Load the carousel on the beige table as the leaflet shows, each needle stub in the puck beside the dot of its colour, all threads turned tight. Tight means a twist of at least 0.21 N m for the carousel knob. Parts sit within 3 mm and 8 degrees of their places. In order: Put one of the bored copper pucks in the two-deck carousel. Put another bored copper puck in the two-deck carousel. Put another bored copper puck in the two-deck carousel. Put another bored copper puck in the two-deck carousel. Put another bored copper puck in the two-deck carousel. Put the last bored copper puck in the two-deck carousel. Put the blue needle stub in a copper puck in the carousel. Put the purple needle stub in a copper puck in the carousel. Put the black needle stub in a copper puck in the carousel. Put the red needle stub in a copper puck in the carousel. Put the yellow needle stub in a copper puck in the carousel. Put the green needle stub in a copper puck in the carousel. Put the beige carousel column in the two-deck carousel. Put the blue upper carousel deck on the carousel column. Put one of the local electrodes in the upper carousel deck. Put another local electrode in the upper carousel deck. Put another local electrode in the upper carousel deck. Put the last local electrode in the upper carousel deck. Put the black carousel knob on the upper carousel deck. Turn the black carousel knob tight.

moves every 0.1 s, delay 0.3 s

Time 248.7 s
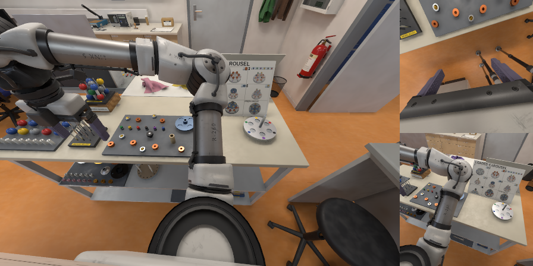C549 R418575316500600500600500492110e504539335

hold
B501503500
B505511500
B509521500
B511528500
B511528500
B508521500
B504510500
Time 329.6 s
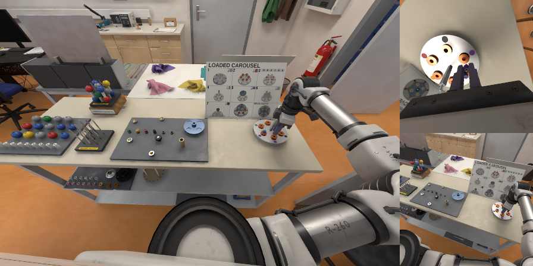C549 R592623353499600500462500408013e591566262

hold
hold
R500503500
R500506500
R500508500
R500507500
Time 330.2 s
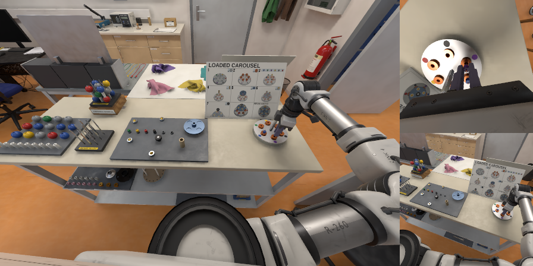C549 R593625353500600500462500408013e591567262

R500506500
R500505500
hold
hold
hold
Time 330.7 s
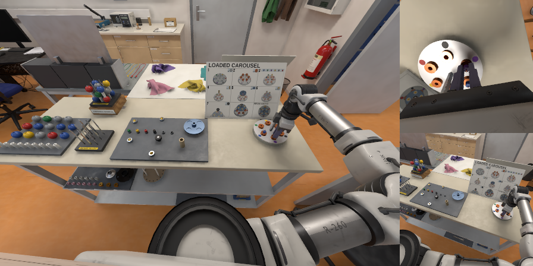C549 R593628353500600500462500408013e591569262

R500501500500501500513
hold
R500501500500500500500
hold
hold
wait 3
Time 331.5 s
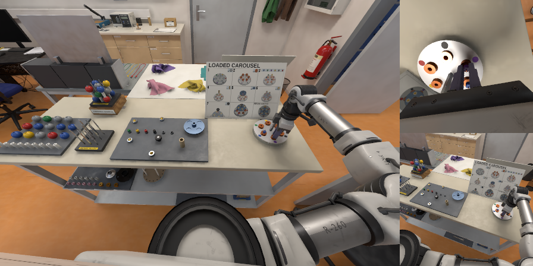C549 R593628353500600500461500408013e591569262

hold
hold
R500496500
R500491500
R496485500
R489482501
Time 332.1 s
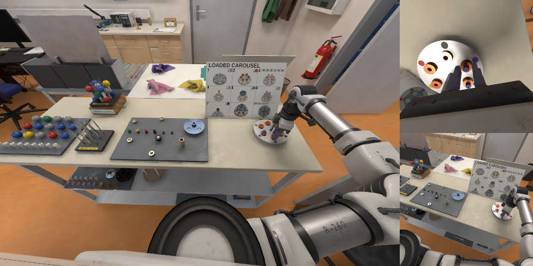C549 R593628353500600500461500408026e591569262

R476483502
R461487503
R450492504
R445495505
R443498505
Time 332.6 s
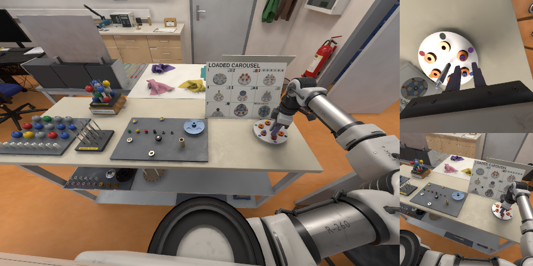C549 R581620354500600500461500408026e590564263

R442499504
R442499504
R442499504
R442499505
R442500505
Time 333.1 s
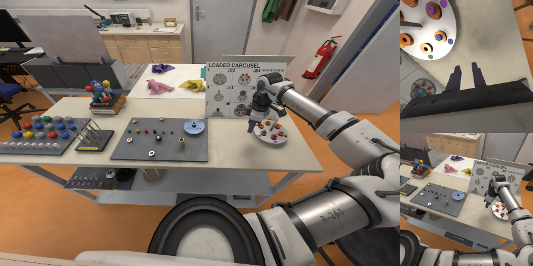C549 R555619355500600500461500408026e587561271

R442500504
R443500504
R443499504
R442499504
R442500504
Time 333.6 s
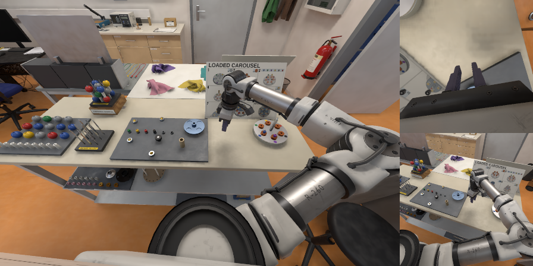C549 R522619357500600500461500408026e580558286

R442500504
R442500504
R442500504
R443500504
R443500504
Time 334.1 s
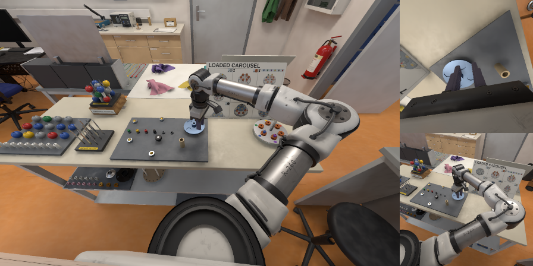C549 R495619359500600500461500408026e567556304

R442500504
R442500504
R443502504
R444504504
R449507503
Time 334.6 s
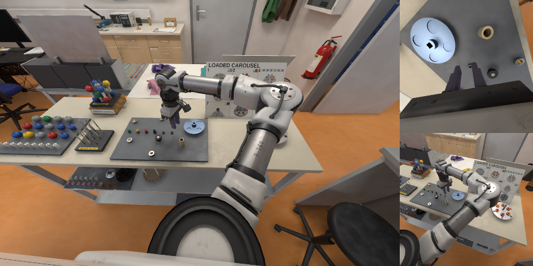C549 R466619361500600499461500408026e546555320

R459510503
R472512502
R486512501
R496509500
R500505500
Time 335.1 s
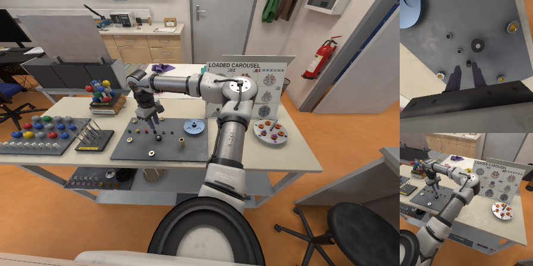C549 R443623363500600500461500408026e527558329

hold
hold
hold
R500504500
R500509500
R500513500
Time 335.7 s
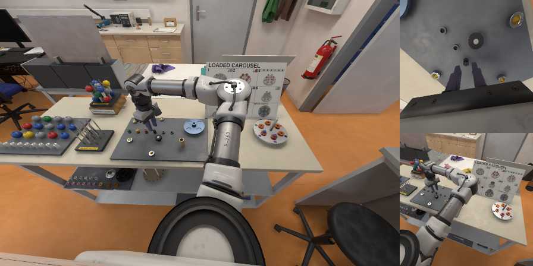C549 R442626363500600500461500408026e526559330

R500514500
R500511500
R500508500
hold
hold
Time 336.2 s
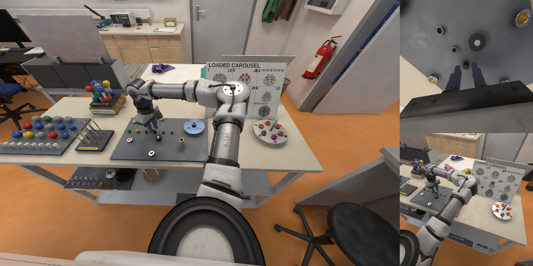C549 R442631363500600500461500408026e526562331

hold
R500500500500500500474
hold
hold
hold
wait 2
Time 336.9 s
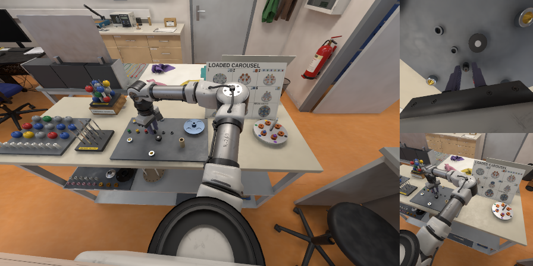C549 R442632363500600500461500408015e526562331

R500499500
R500494500
R502487500
R508480500
R517477498
R532479496
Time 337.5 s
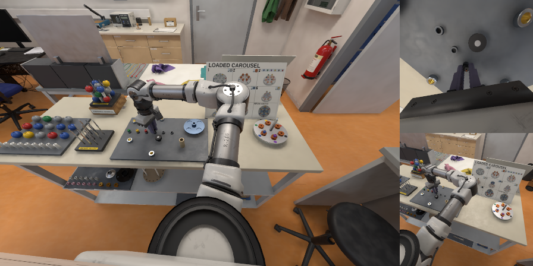C549 R442630363500600500461500408013e526561330

R546484494e542493482
R555490493
R558493492
R558495492
R558497492
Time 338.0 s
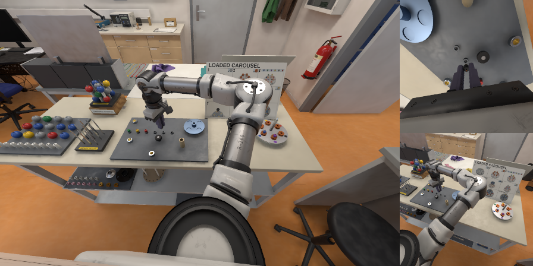C549 R463620360499600500461500408013e542557323

R559498492
R559498493
R558497493
R558498492
R559498492
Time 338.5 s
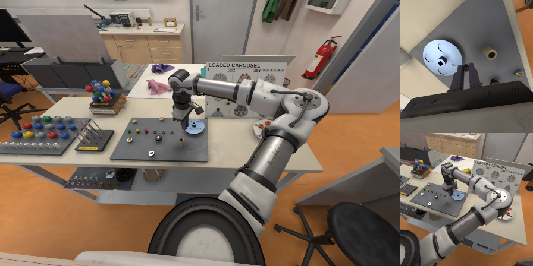C549 R490619357499600500461500408013e565556306

R559498492
R559497492
R558498492
R558498492
R558498492
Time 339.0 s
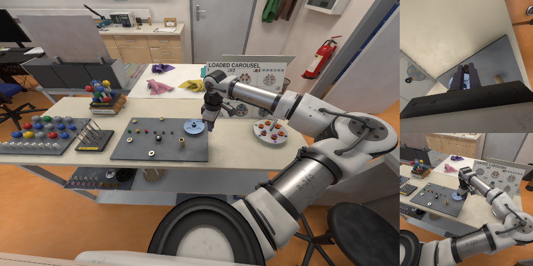C549 R520618353499600500461500408013e580557285

R559498493
R559498493
R559498495
R559498498
R559498501
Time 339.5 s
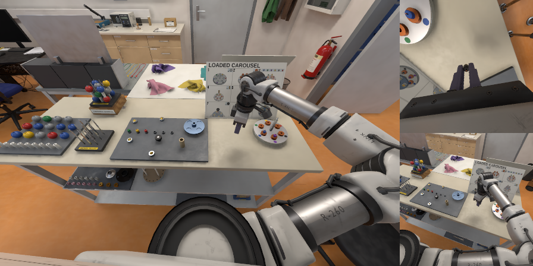C549 R553616349499600500461500408013e588559267

R558498504
R557498508
R556499513
R555502517
R551507519
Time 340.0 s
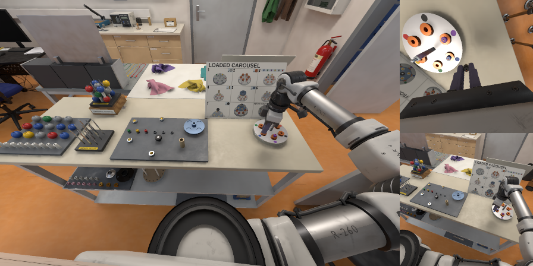C549 R582615351499600500461500408013e590562260

R540514516
R528521512
R515520507
R504515503
R500508501
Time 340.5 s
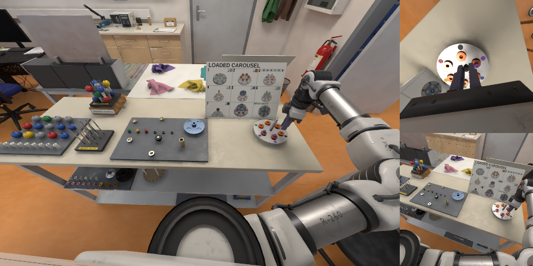C549 R604621358499600500461500408013e589566269

hold
hold
hold
R500503500
R500506500
R500508500
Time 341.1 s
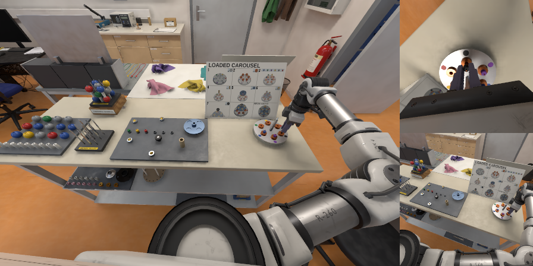C549 R604624359500600501461500408013e589568269

R499507500
R499506500
R500505499
R500503500
R500501500
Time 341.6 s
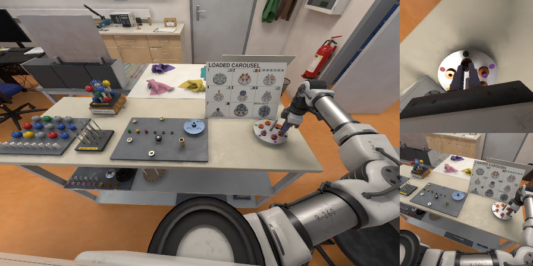C549 R604627359500600501461500408013e589570269

hold
hold
R500501500500500500513
hold
hold
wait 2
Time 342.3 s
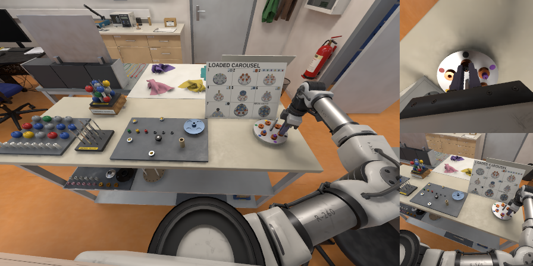C549 R604628359500600501461501408013e589570269

hold
R500496500
R500490500
R497484498
R490481494
R479482488
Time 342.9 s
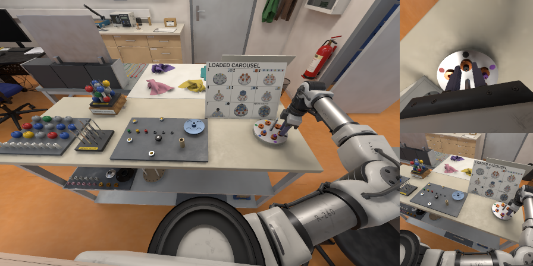C549 R604627359500600501461500408026e589569269

R466486481
R456492475
R450496473e504496473
R447499476e503498479
R444500481
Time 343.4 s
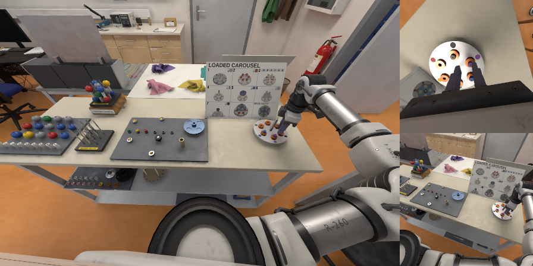C549 R591619351500600501461501408026e590564261

R442500487
R441500493
R441500498
R441500502
R441499506
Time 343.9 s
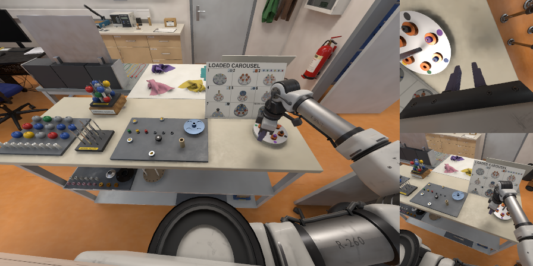C549 R560616345500600500460500408026e588559259

R441499509
R441500510
R442501511
R442500511
R442499511
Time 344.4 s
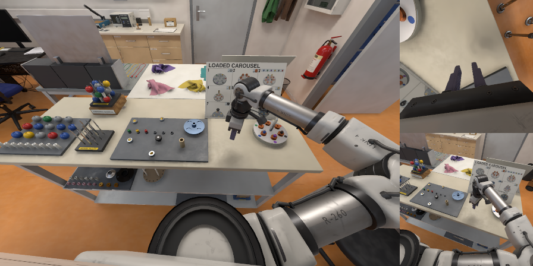C549 R532619345500600500461500408026e586559272

R442499510
R442500510
R442500511
R442500511
R442500511
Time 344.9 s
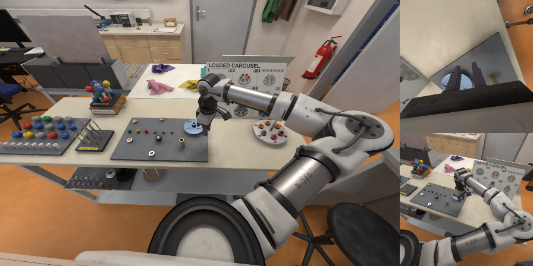C549 R500619351500600499461499408026e574556295

R442500511
R442500511
R442500510
R442500510
R442501510
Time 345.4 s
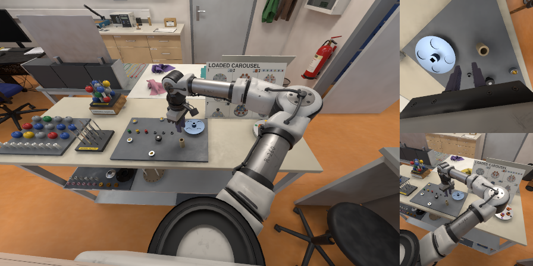C549 R473619356500600499461499408026e553555315

R442502510
R443504510
R449507509
R458510508
R472512506
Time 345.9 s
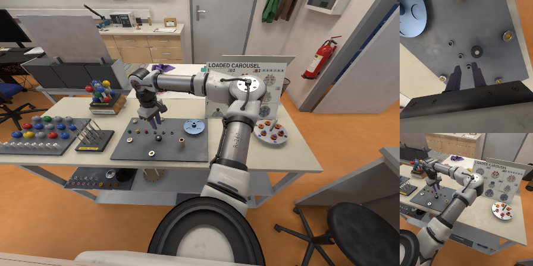C549 R440620361500600499461499408026e527556329

R486513503
R496510501
R500505500
hold
hold
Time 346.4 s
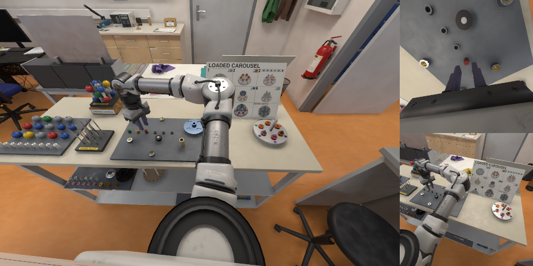C549 R430626363500600500461500408026e515560332

hold
R500505500
R500510500
R500514500
R500513500
R500511500
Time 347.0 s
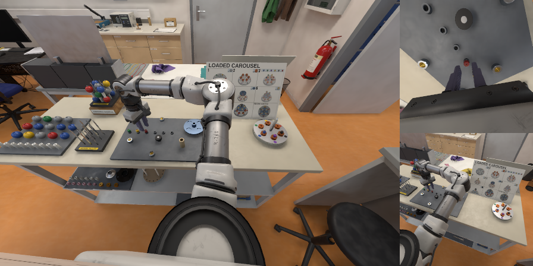C549 R431628363500600500461500408026e515561332

R500508500
hold
hold
hold
R500500500500500500474
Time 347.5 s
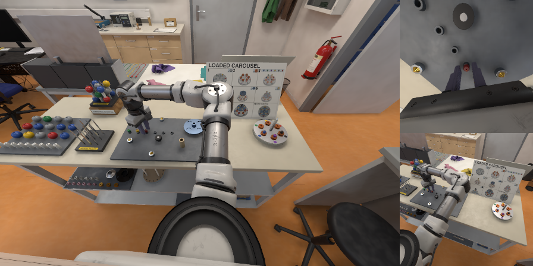C549 R430632363500600500461500408026e515563333

hold
hold
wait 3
R500499500
R500494500
R501487500
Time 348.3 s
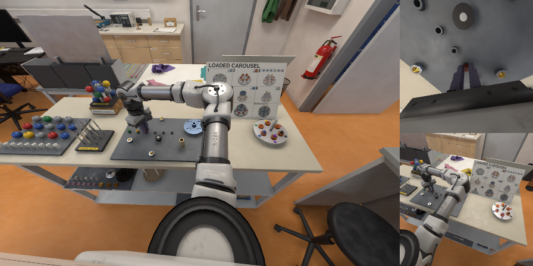C549 R430632363500600500461500408013e515563333

R508480500
R517475501
R532476502
R545479503
R554484502
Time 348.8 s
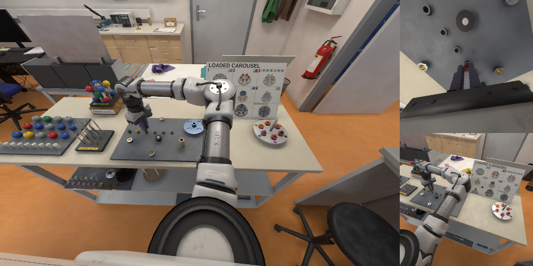C549 R434625363500600500461500408013e518560332

R556487502
R557489503
R557491503
R558492502
R558492502
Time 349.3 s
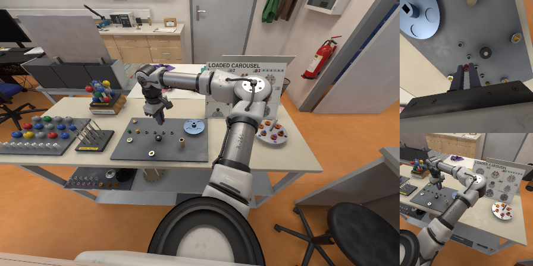C549 R460617365499600500461500408013e540555323

R558491503e537501473
R557491503e534502473
R558492503
R558492502
R558492502
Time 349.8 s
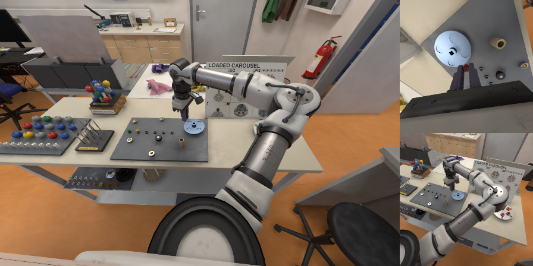C549 R489612366499600500461500408013e560554310

R557492502
R557492503
R557492503
R558492502
R558492502
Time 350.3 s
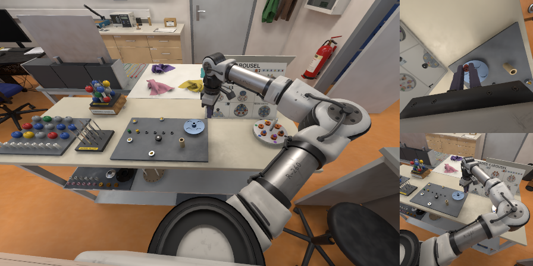C549 R519608367499600500461500408013e573554295

R558492502
R558492502
R557492502
R557492502
R557492502
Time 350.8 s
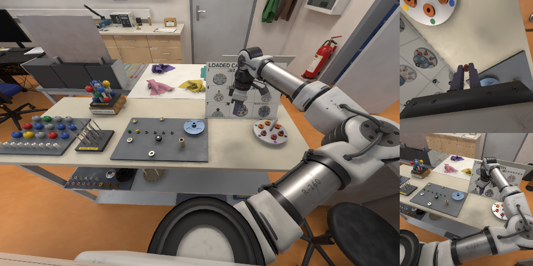C549 R551603369499600500462500408013e580555284

R558493502
R558495502
R557499502
R555508503
R551519503
